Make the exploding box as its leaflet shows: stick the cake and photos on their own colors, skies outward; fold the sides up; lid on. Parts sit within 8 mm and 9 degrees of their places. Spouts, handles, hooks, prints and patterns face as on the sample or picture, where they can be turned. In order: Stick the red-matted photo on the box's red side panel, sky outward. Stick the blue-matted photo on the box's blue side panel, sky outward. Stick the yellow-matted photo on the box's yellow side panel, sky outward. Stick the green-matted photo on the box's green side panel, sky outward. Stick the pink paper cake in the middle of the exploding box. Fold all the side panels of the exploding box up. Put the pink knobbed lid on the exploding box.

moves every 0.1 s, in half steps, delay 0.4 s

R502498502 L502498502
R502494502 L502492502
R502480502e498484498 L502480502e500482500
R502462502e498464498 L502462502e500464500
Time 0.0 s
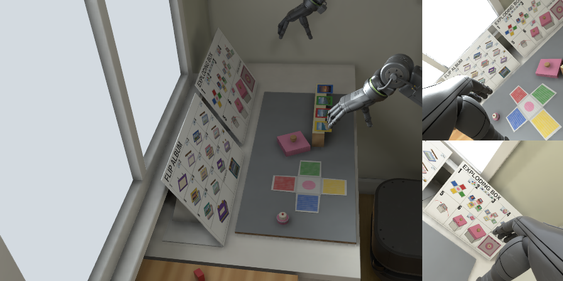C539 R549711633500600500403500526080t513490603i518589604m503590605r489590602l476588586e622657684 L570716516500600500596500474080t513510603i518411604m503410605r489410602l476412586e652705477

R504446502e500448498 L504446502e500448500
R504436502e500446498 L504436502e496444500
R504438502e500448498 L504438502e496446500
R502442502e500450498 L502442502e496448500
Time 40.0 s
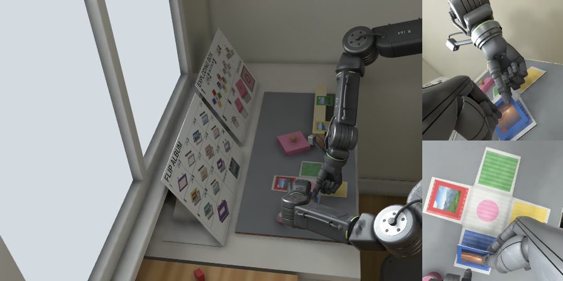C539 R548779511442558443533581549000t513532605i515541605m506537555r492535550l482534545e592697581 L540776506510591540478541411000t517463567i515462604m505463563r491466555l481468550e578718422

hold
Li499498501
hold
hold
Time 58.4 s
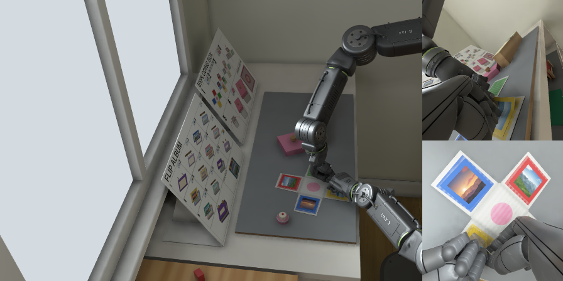C539 R565778524574561473449578536000t514533604i513553607m506537555r491535549l482534545e589692575 L567783518484591538537542417000t517463567i515458605m505463563r491466555l481468550e600732412

R500484502i501491495l500499503
R498486504i501488496m500500502r500500502
R497486504i501484497
R497486504i501482497 Li501506498
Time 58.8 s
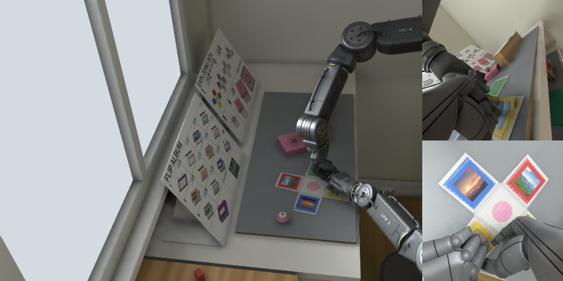C539 R566775524574561473449578536012t513526605i512565607m506537560r491533552l482533547e589690576 L567783518484591538537542417000t517463567i515457605m505463563r491466555l481468550e600732412

R497486504i502479496r500501501 Li501507498
R497486504i502478496
R498486504i503477495 L502512500496498500500i501509497
R498486504i503477495 L502512500i502511496
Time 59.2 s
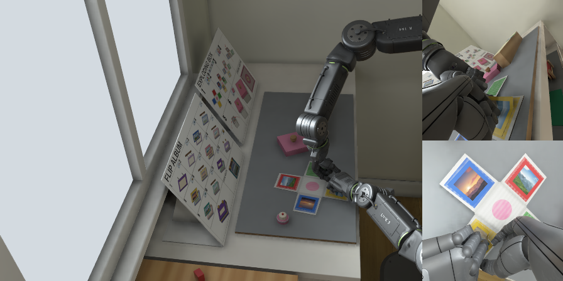C539 R566774524575561473449578536013t513526605i512565605m506537562r491533554l482532550e589689577 L567782518483591538537542417000t517463567i514456606m505463563r491466555l481468550e600732412

R500486502i503476494 Li502511496
Ri504475493 Li502512496
Ri499501501
Ri498512504
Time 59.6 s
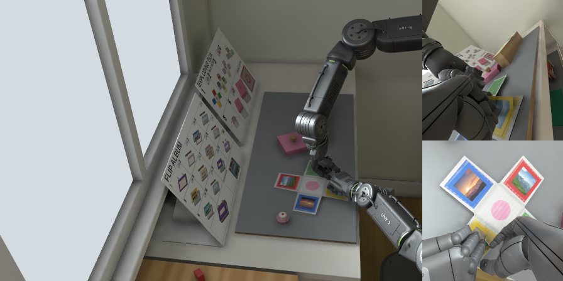C539 R566773524575561473449578536010t513526605i512561606m506537562r492534555l482532550e589688577 L567782518483591538537542417000t517463567i514456606m505463563r491466555l481468550e600732412

Ri498513505
Ri499508502 Li501508497
Li501507497
hold
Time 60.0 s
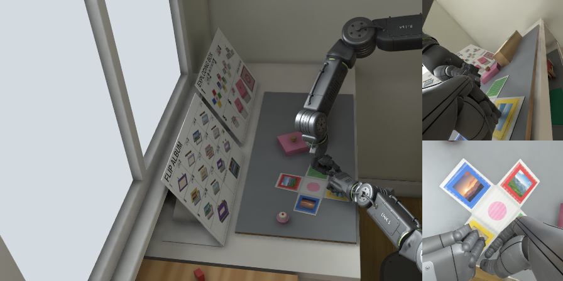C539 R565771524574561473449578536001t513526605i515542602m506537562r492534555l482532550e589687578 L567783518483591537538541417000t517463567i515461604m505463563r491466555l481468550e600732412

R500498502
R493490511500498500500t500495499i499505500 L502504498498504500500i501505498
R487480522498496500500 L502500498498506500500
R484472536496480500500t500496500 L502494498i501505498
R487468546494462501500i500502500e504478516 L502486500i501505498
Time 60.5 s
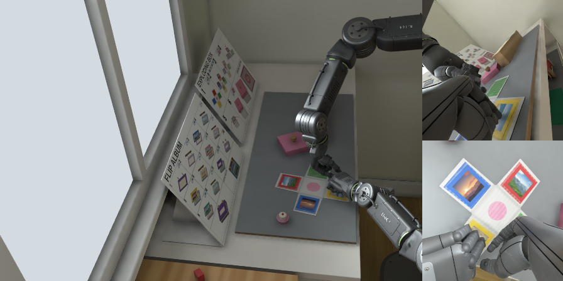C539 R566771524574561473449578536006t513526605i513552605m506537562r492534555l482532550e589687577 L567783518483591537538541417000t517463567i515463604m505463563r491466555l481468550e600732412

R494470551494444501500e504478514 L502478500500502500500i500502499
R502474552494434501500e504480514 L502472500i499498501
R506478550492430501500e501484512 L502474498i499496501
R508480547492428501500e504488516 L504476498
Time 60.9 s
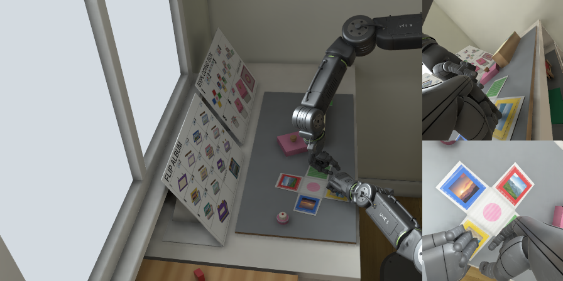C539 R563769528575561476448578534012t512522604i512557605m506537562r492534555l482532550e589686579 L567783518484591537536541416000t517463567i515464603m505463563r491466555l481468550e598731412

R508480547492428501500e506488519 L505476495i500499500
R510480547492428501500e504478516 L505472493i500499501
R512482551494428499500e504466516 L505470495496496498500i499496501
R514482553494428499500e508464519 L506466497491494495500i500499500e496492498
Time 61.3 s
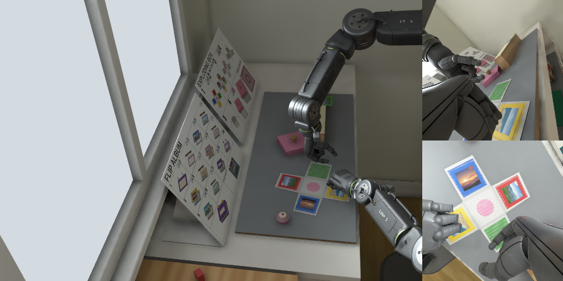C539 R563764537579561502439579509013t512521605i513557605m506537562r492534555l482532550e589682582 L567779517484591537535541416000t517463567i515463604m505463563r491466555l481468550e597729411

R519484554496428498500e513470527 L506472503485490490500i500498501e475490511
R521486558496428500500e518476534 L507480509480486488500e468496522
R525490559498428500500e521480538 L508486513476484487500
R528492563500428500500e525476541 L506490515474482487500
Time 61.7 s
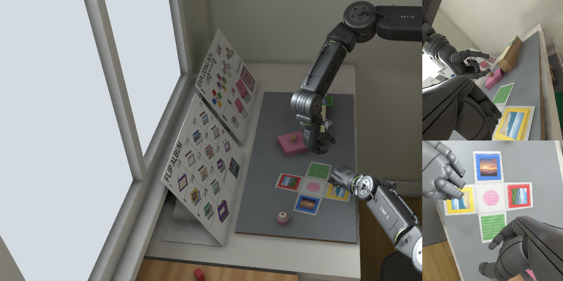C539 R564761547571562533442578479013t512521605i513557605m506537562r492534555l482532550e591678586 L568774516484592537536540416000t517463567i515461604m505463563r491466555l481468550e596726409

R534496562502428500500e527480543 L506492517474482485500
R536498562502428500500e532484546 L506494517474482485500
R538500562504428500500e536488550 L506494519476480487500
R540502562504428500500 L505494524478478489500
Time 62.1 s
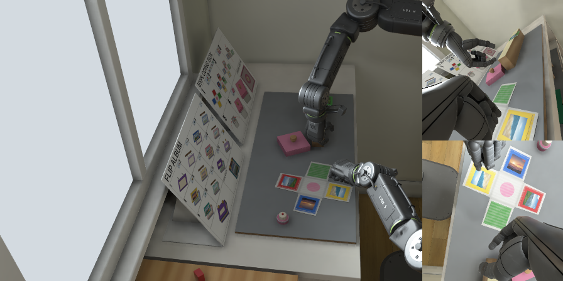C539 R566758557551563558457577454013t512521605i513557605m506537562r492534555l482532550e594673591 L568770517488596526544528415000t517463567i515459605m505463563r491466555l481468550e592726412

R540502562506430499500 L504494530485474496500
R540502562506430501500 L504498536492472501500
R540504562506428501500e562510565 L504502536503472510500
R540504562506428501500e571514568 L504504534512476515500
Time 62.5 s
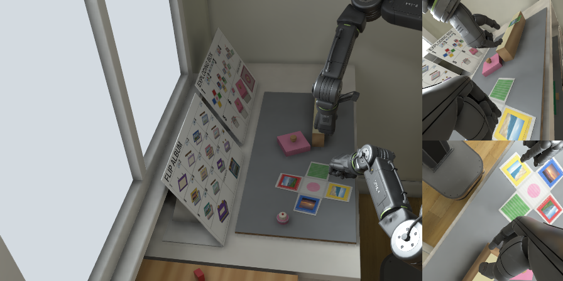C539 R570758569520563575480578440013t512521605i513557605m506537562r492534555l482532550e599669600 L569770520495599510556511418000t517463567i515459605m505463563r491466555l481468550e588728420

R540504562506430499500e585530572 L502504532517478520500
R538502562506430501500e604532576 L502504530519482522500
R538504564506428501500e624544576 L501504528519482522500
R539504568506428501500e639546570 L501504526519484522500
